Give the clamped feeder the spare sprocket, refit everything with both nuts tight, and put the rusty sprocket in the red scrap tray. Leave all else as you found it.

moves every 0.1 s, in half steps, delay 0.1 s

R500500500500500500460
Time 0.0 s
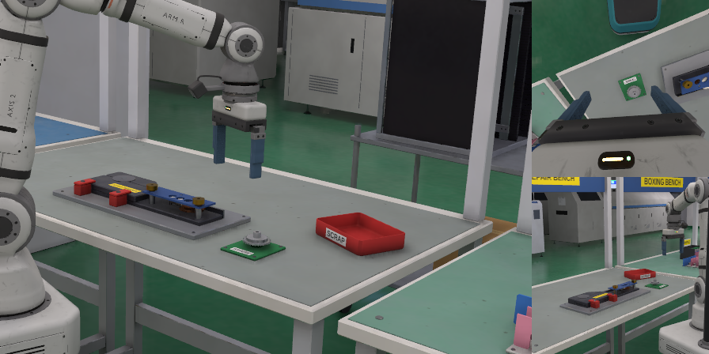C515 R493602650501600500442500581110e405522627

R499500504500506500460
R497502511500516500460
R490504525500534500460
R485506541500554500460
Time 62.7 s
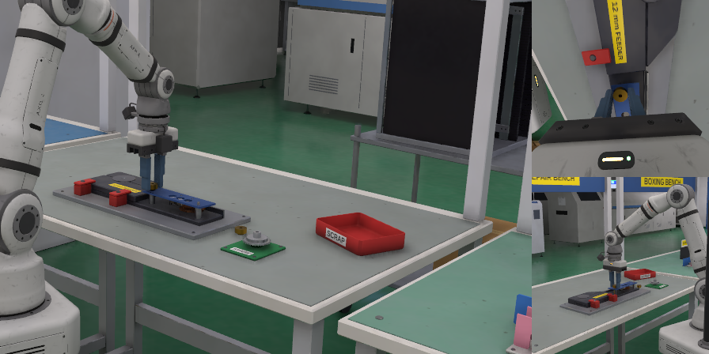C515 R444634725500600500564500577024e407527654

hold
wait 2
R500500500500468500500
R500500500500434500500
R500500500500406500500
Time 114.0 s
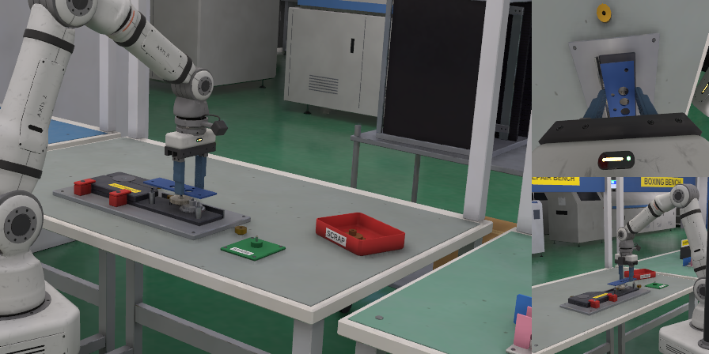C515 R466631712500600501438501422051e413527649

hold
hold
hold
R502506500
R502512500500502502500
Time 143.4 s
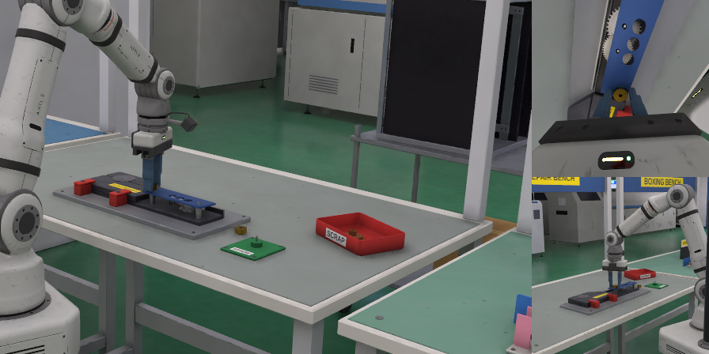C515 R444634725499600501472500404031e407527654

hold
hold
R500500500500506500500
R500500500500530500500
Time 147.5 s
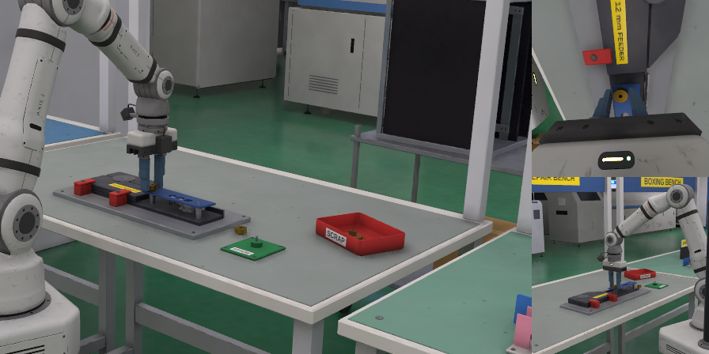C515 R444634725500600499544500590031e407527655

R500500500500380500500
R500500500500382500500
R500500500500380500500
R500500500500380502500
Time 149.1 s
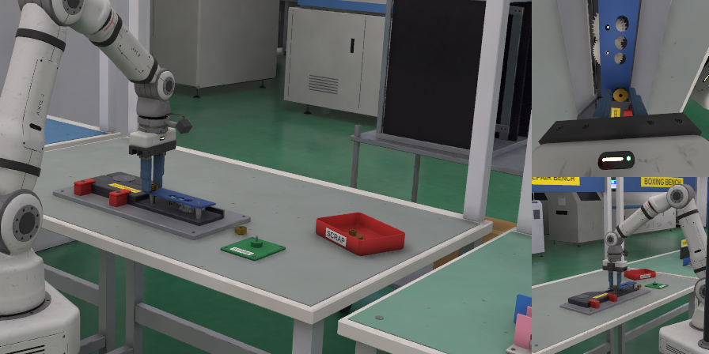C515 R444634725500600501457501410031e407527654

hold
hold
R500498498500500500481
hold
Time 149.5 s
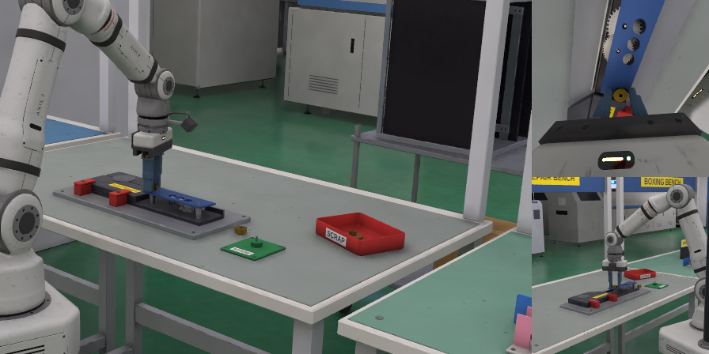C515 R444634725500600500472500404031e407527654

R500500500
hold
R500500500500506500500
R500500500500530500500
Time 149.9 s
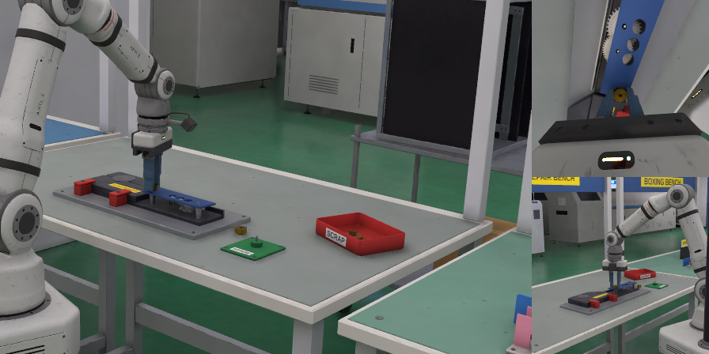C515 R444634725500600500472500404023e407527654

R500500500500560500500
R500500500500590500500
R500500500500608500500
R500500500500618498500
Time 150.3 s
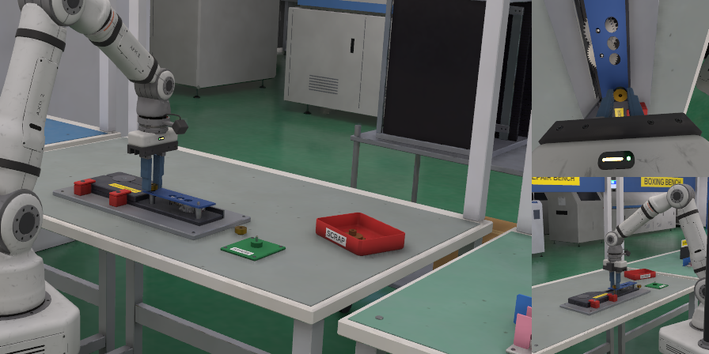C515 R444634725500600501432500427023e407527654

R500500500500620498500
R500500500500620498500
R500500500500620498500
R500500500498618499500
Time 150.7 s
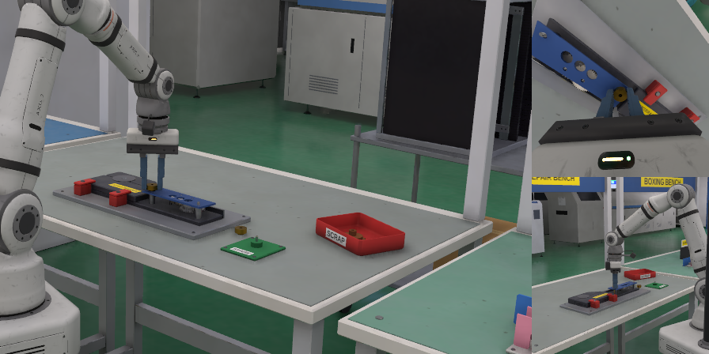C515 R444634725500600501400500501023e407527654

R500500500498618499500
R500500500500620498500
R500500500500620498500
R500500500500620498500
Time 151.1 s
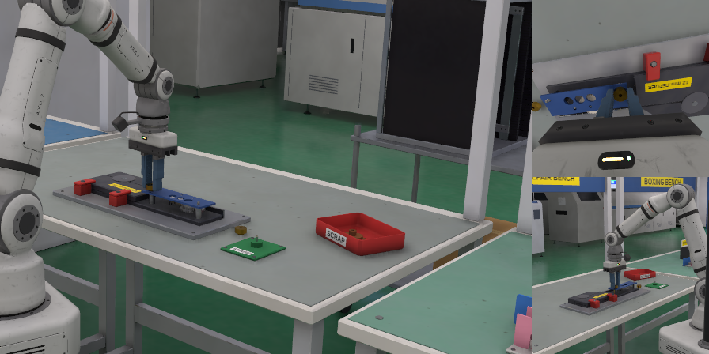C515 R444634725501600501433500575023e407527654

R498500500498620499500
R498500500498620499500
R498500500498618500500
R498500500500618500500
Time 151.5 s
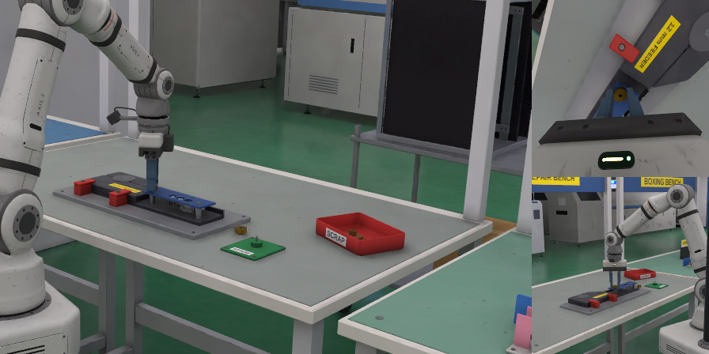C515 R444634725501600500520500598023e407527654

R498500500500620500500
R498500500498620500500
R498500500498616500500
R498500500498602500500
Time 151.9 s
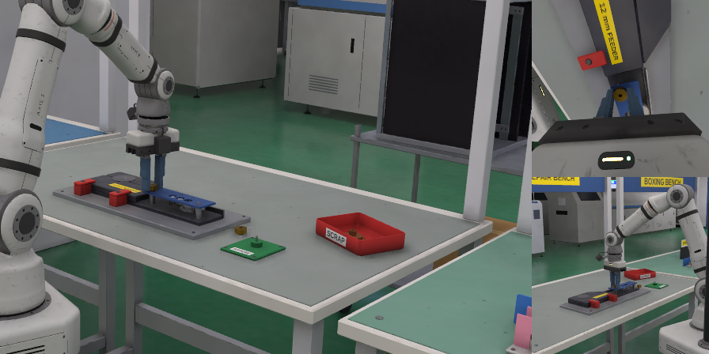C515 R444634725500600500585500552023e407527655

R498500500500584500500
R498500500500552500500
hold
hold
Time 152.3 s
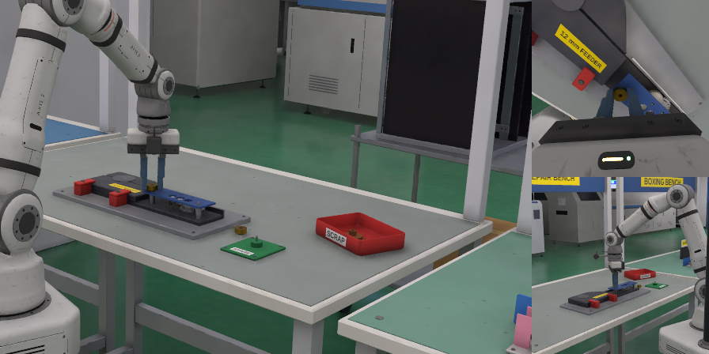C515 R444634725500600500599500516023e407527654

hold
R498500500498502500514
hold
hold
hold
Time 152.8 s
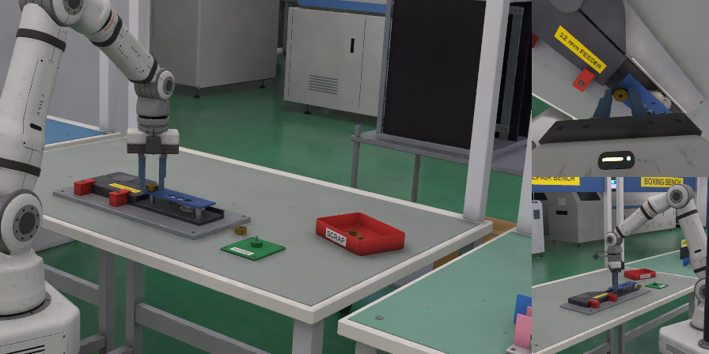C515 R444634725500600499599500516037e407527655

hold
hold
R500484500
R502470500
R511470493502488500500
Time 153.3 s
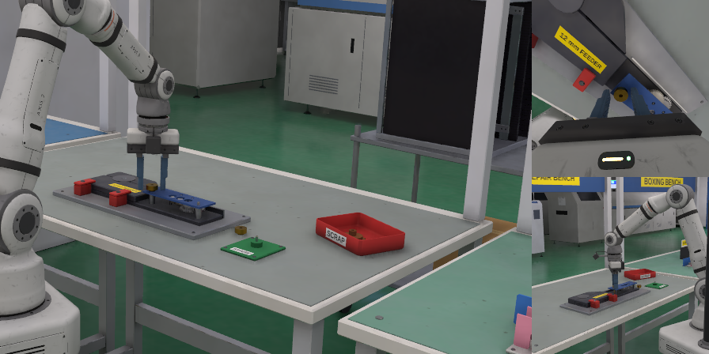C515 R444633725500600499599501515037e407527654

R521480487500474500503
R538488477500454500500
R548492470500438500500
R557496462500428500500
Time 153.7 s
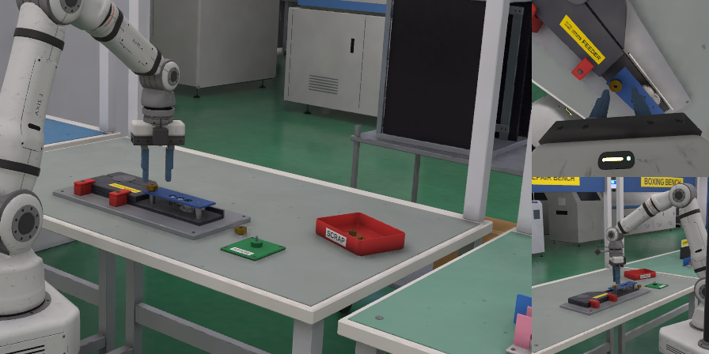C515 R448629723500600499595500532040e407526652

R560498461500422500500
R563500462500420500500
R564500460500420500500
R562500460500420500500
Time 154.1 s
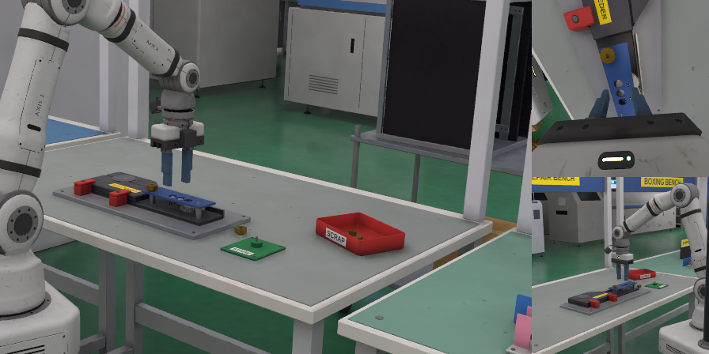C515 R460628715500600500566500575040e410526650

R562498460500420500500
R563498462500420500500
R562500460500420500500
R562502460500420500500
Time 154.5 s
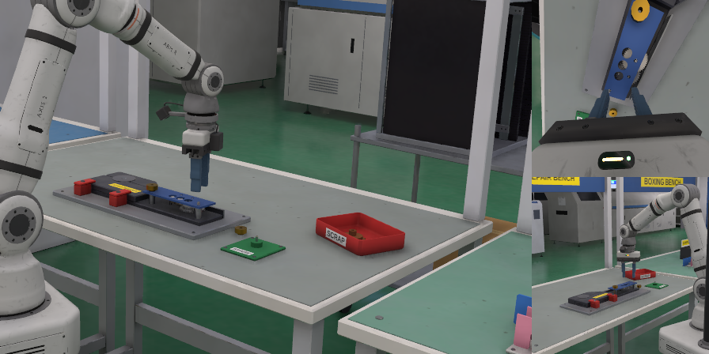C515 R475628707501600500510500600040e416527648

R562504460500422500500
R563510462500422500500
R561518463500424500500
R552532467500434500500
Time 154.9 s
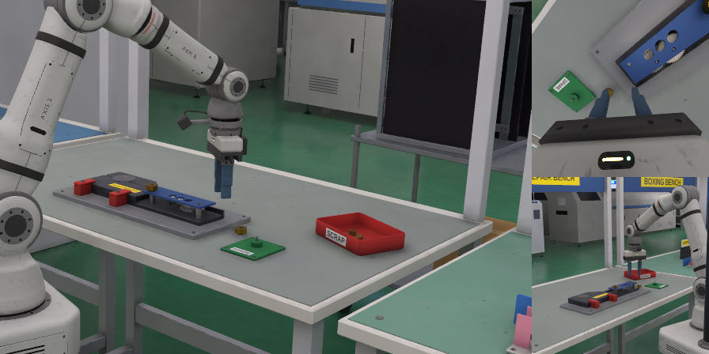C515 R486629700500600500462500593040e421528648

R539544474500448498500
R521544487500468498500
R509532494
R502518500
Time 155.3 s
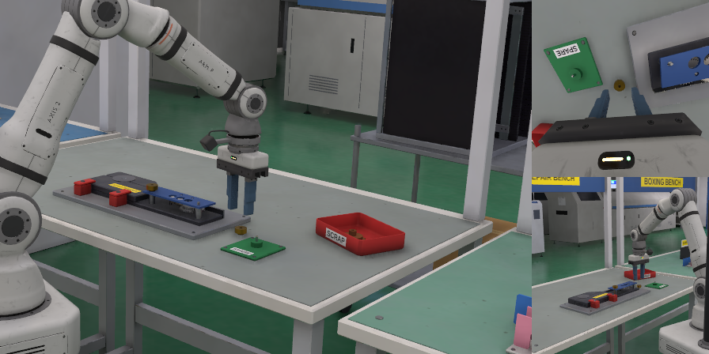C515 R495637695501600500431500573040e428531649

hold
hold
hold
R500506500
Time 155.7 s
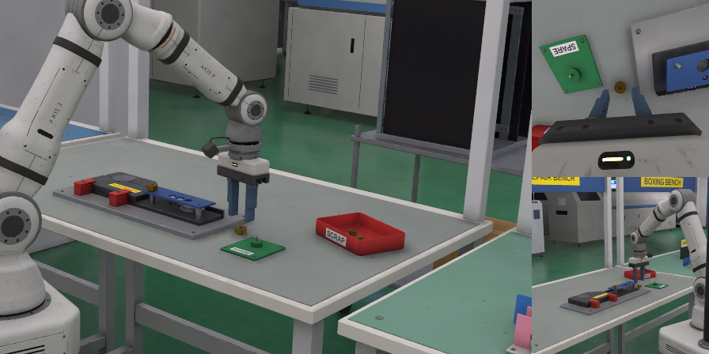C515 R495639695501600500431501572040e429532649

R500516500500502500500
R500528500
R500536500
R500532500
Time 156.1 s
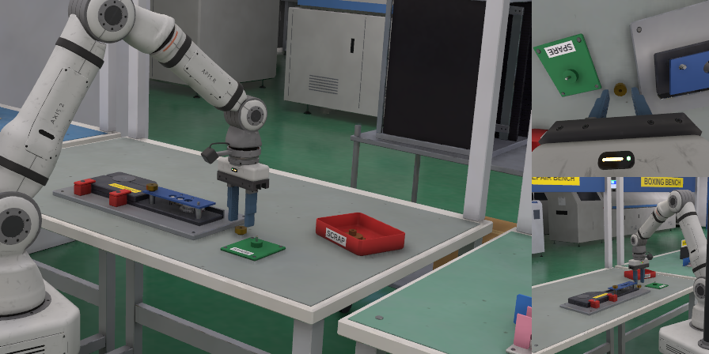C515 R495643695501600500431501573040e430532650

R500522500
R500510500
hold
hold
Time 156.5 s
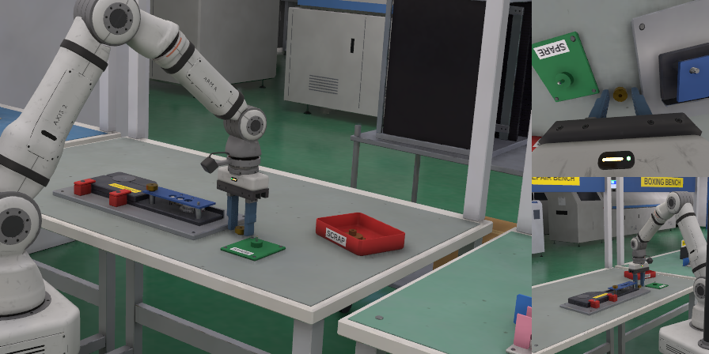C515 R495647695501600500431501573040e432534652

R500498500500500500460
hold
R500500500
hold
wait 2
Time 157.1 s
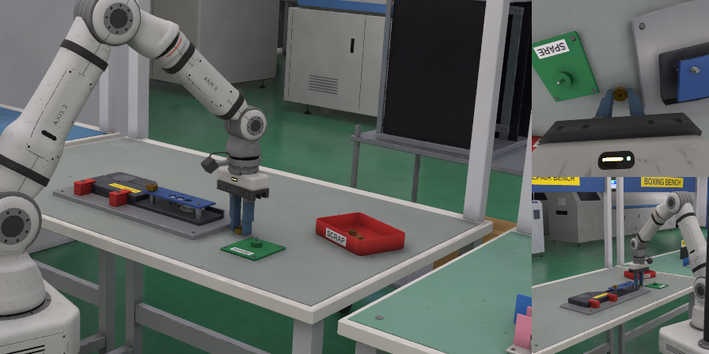C515 R495647695501600500431501573023e432534652

hold
hold
R500486500
R498470500500496500500
R494444501500480500500
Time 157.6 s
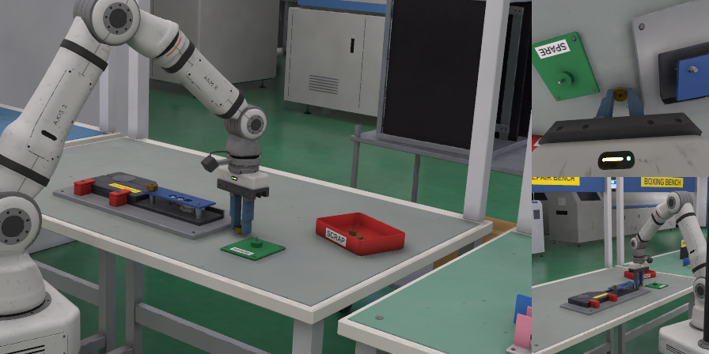C515 R495645695501600500431501572023e432534651

R486430503500458500500
R481430507500432500500
R475444508500412502500
R471462509500400502500
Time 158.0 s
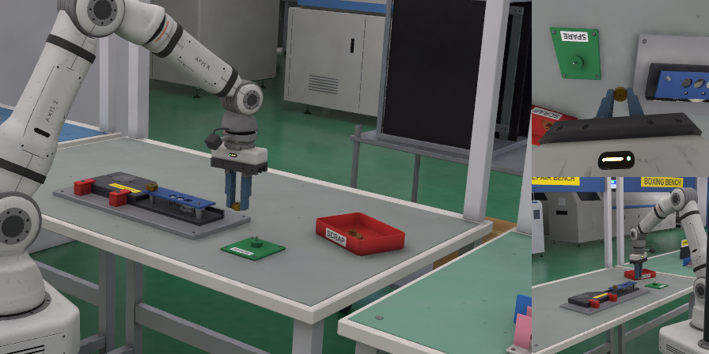C515 R492631696501600500407501537023e424529647

R469474509500394502500
R467484510500390500500
R467492510502390500500
R468496512502390501500
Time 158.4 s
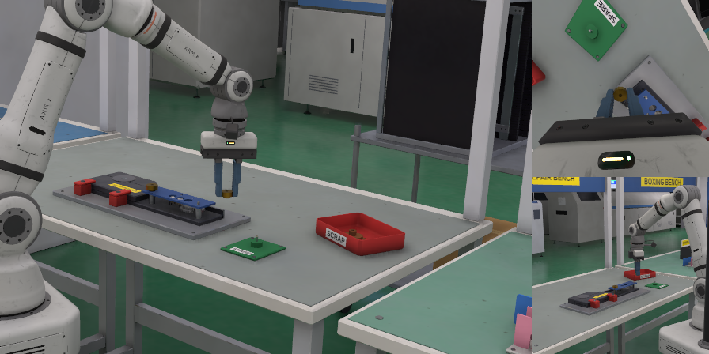C515 R486628697500600500404500472023e420528646

R467498510500390502500
R469500509500390500500
R469500509502390500500
R469500509502390501500
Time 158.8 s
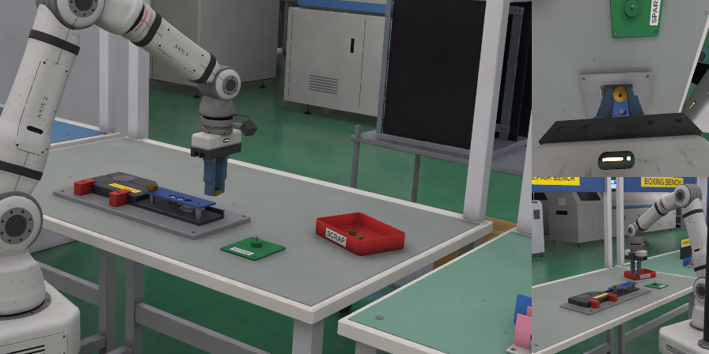C515 R479628700500600501450500413023e417527645

R469504509500392502500
R472506511500400500500
R475508508500414500500
R483508504500440500500
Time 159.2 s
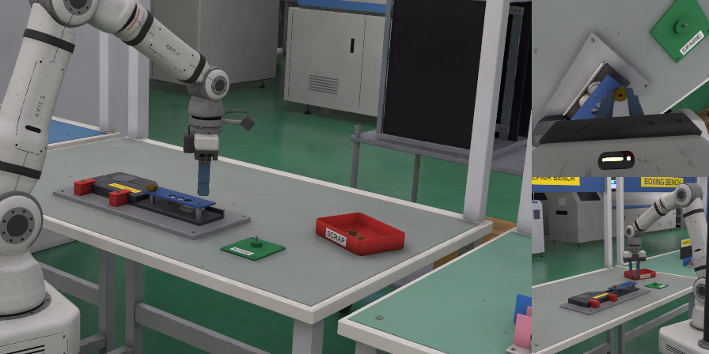C515 R474629701499600500520500402023e414526645

R490510502500466500500
hold
R500504500500496502500
hold
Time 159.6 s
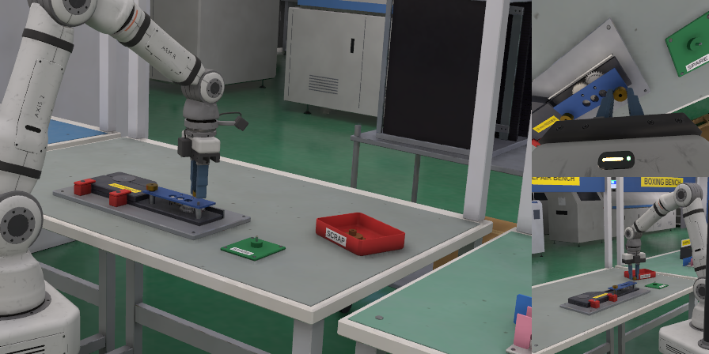C515 R472630702499600500541500409023e414526646

R500500500500500500500
hold
hold
R500506500
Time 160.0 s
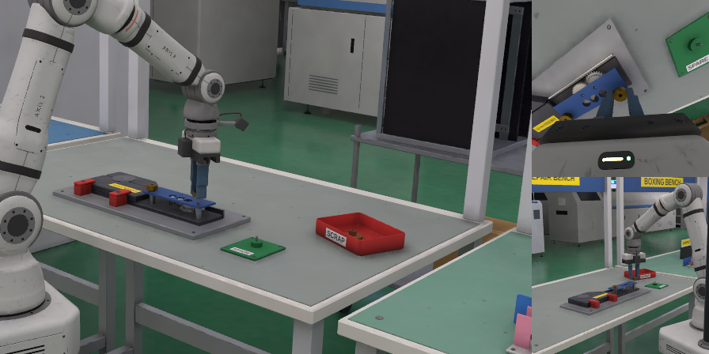C515 R472630702499600500541500409023e414526646

R500512498
R500516498
R500514498500502500500
R500508500500518500500
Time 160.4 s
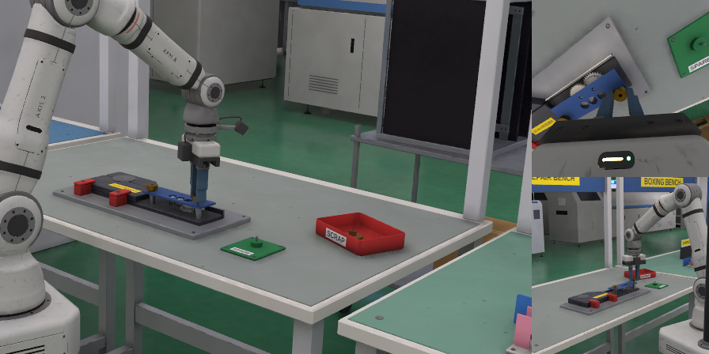C515 R472633702499600500541500409023e415526646

R500502500500542500500
R500502500500574500500
R500502500500602500500
R500502498500616500500
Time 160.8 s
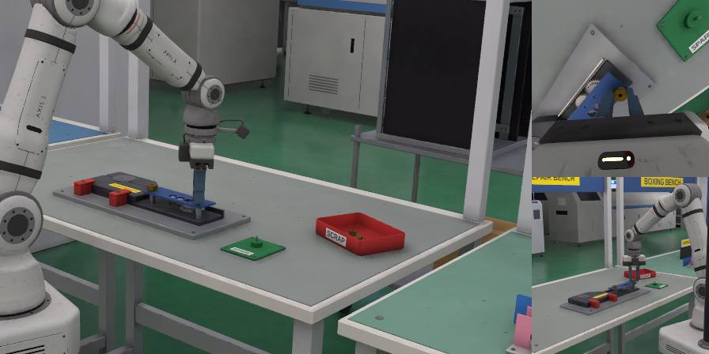C515 R472633702499600501496501400023e415526646

R500502498498620499500
R500502498498620499500
R500502498498620500500
R500502498498620500500
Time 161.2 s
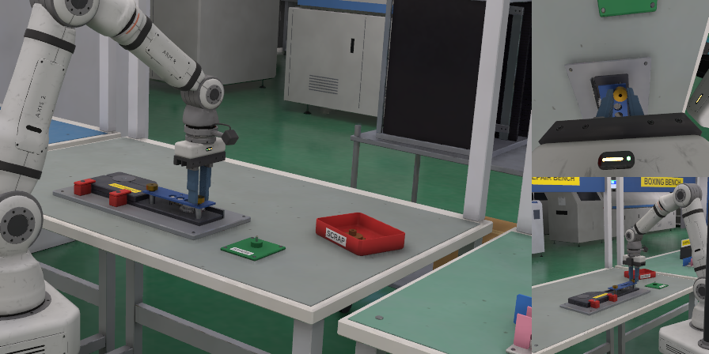C515 R472633702500600501430501428023e414526646

R500502498498620500500
R500502498498620500500
R500502498498620500500
R499502496498618500500
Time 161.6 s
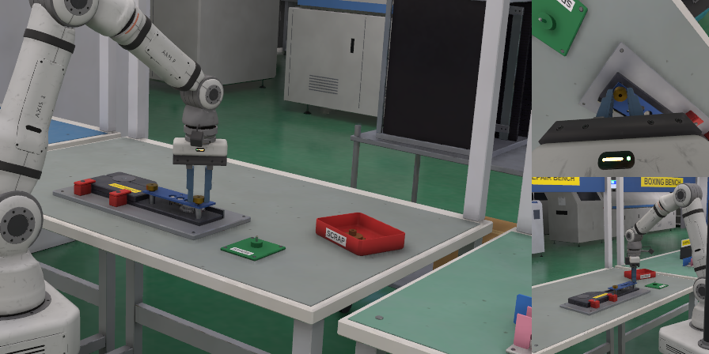C515 R472633702501600502400501503023e414526646

R499502496498618500500
R497502497498620500500
R497502497498620500500
R497502497498620500500
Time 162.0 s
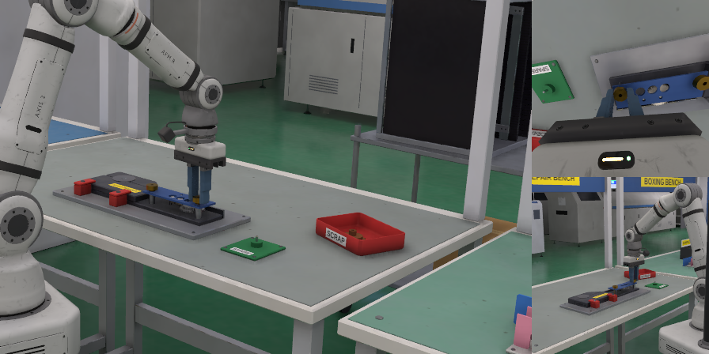C515 R472633702502600501435500576023e414526646

R497502497499620502500
R497502497499620502500
R498502499499620502500
R498502499499618502500
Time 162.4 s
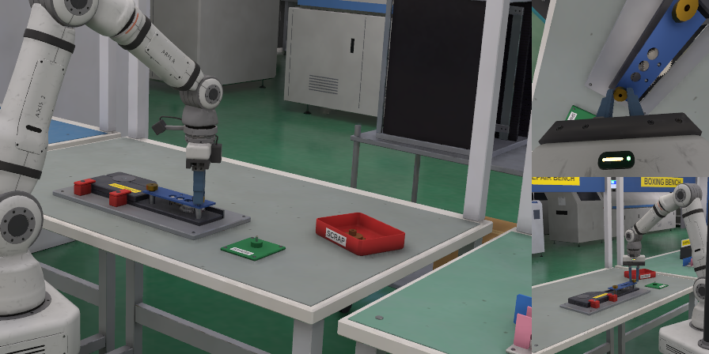C515 R472633702501600500512499599023e414526646

R498502499498618500500
R498502499498620500500
R498502499499620502500
R498502499499620502500
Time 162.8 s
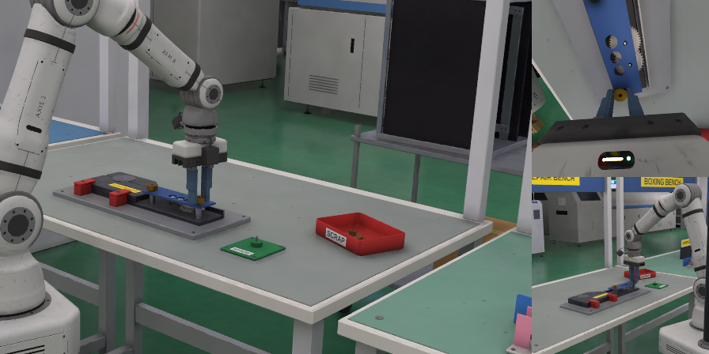C515 R472633702501600500581499558023e414526646

R498502499498620500500
R498502499498620500500
R498502500499614502500
R498502500499592502500
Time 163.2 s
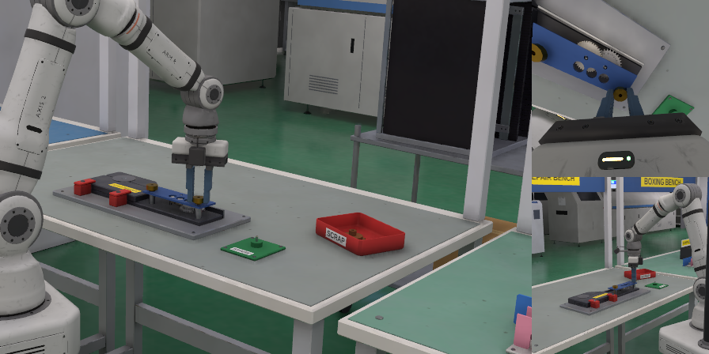C515 R472633702500600500598500479023e415526646

R498502500498564500500
R498502500500534500500
hold
hold
